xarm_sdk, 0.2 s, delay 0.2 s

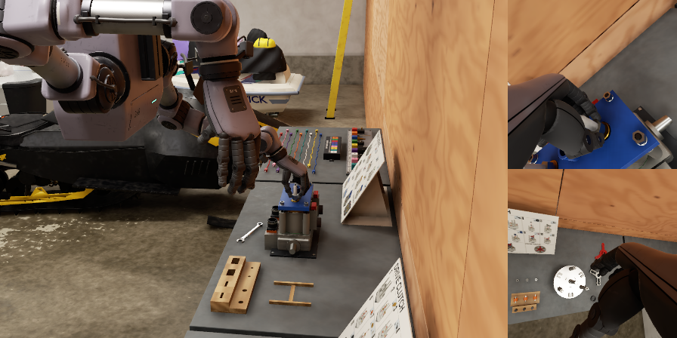R 376 -456 1452, -40 23 -89, 71 -54 -46, 96, tips 15 -12 123, 26 105 124, 5 106 125, -16 106 122, -40 102 103. L 401 524 998, 0 1 -100, -100 9 0, 14, tips 15 -32 124, 22 -62 126, 5 -59 124, -12 -41 57, -27 -39 52. Base. Camera 574 -1330 1753, -16 93 -33, 99 16 -2
right.set_servo_cartesian([376.5, -455.7, 1451.6, -152.7, 2.8, 54.2])
right.set_gripper_position(850)
right.move_thumb(15.1, -12.1, 123.1)
right.move_index(25.9, 105.4, 124.4)
right.move_middle(5.0, 106.3, 125.3)
right.move_ring(-16.1, 106.2, 121.7)
right.move_little(-39.7, 102.0, 103.2)
left.set_servo_cartesian([401.1, 524.5, 997.8, 180.0, 0.4, -95.3])
left.set_gripper_position(124)
left.move_thumb(14.5, -31.6, 124.0)
left.move_index(21.7, -61.7, 125.7)
left.move_middle(5.0, -59.4, 124.2)
left.move_ring(-11.6, -40.9, 57.4)
left.move_little(-27.5, -39.0, 52.5)
base.move(0.0, 0.0, 0.0)

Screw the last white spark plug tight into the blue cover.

right.set_servo_cartesian([376.6, -456.0, 1451.6, -152.7, 2.8, 54.3])
right.move_thumb(15.0, -12.0, 123.1)
left.set_servo_cartesian([401.4, 524.8, 998.7, 179.7, 0.2, -136.4])
left.set_gripper_position(0)
left.move_thumb(16.1, -44.1, 120.3)
left.move_index(20.8, -52.1, 122.7)
left.move_middle(5.0, -56.4, 123.2)
left.move_ring(-11.5, -41.1, 57.0)
left.move_little(-27.5, -40.0, 50.5)
